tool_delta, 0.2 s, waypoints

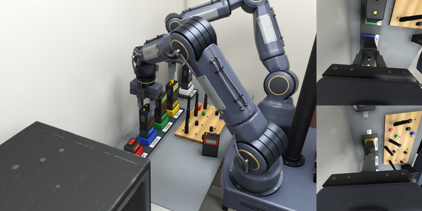R 61 571 1186, -1 100 1, 90 1 -45, 0. L -40 620 979, 0 100 0, 90 0 -44, 35. Base. Camera 763, 0 52 86, 100 -1 0

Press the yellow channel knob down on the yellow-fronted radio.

R500500503498500500509 L500499501500500500466 B500500500
